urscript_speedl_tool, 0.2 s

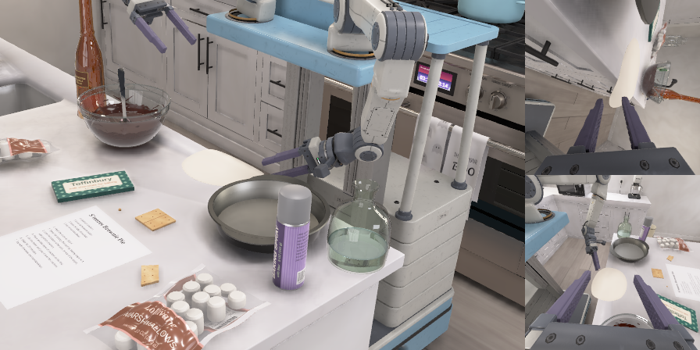R -173 473 1540, 65 52 -56, -67 3 -75, 80. L 59 737 1446, -84 45 29, -48 -88 -3, 34. Camera 738, 2 46 89, 100 -5 0

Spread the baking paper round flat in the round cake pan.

speedl(in_tool([-0.001, 0.000, -0.001, 0.00, 0.00, 0.00]), a=5) # right
rq_move(0) # right
speedl(in_tool([-0.002, 0.012, 0.019, 0.00, 0.00, 0.00]), a=5) # left
rq_move(147) # left
